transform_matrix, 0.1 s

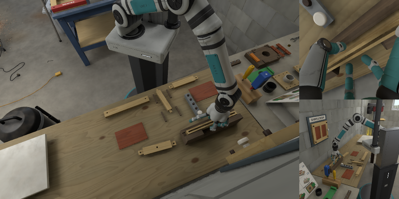R 273 550 96, 2 1 -100, 73 68 2, 48, tips 0 -23 146, 111 -37 129, 21 29 147, -21 29 146, -111 -36 130. Base. Camera 683 422 906, -44 -26 -86, -40 91 -7
matrix: -0.685 0.729 0.020 0.273 0.729 0.685 0.010 0.550 -0.007 0.022 -1.000 0.096; gripper: 0.048; thumb: 0.000 -0.023 0.146; index: 0.111 -0.037 0.129; middle: 0.021 0.029 0.147; ring: -0.021 0.029 0.146; little: -0.111 -0.036 0.130
base: 0.000 0.000 0.000

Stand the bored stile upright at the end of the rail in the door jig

matrix: -0.685 0.729 0.020 0.272 0.729 0.685 0.008 0.550 -0.008 0.020 -1.000 0.117; thumb: 0.000 -0.023 0.147; index: 0.112 -0.036 0.129; middle: 0.022 0.030 0.147; ring: -0.021 0.030 0.147; little: -0.112 -0.037 0.129
